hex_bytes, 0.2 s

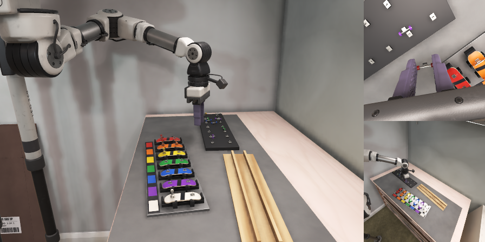R 52 288 873, 1 100 0, -35 0 -94, 24. Base. Camera 375, -1 31 95, 100 2 0

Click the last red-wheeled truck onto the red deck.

6659058228077E8533FEE800800800
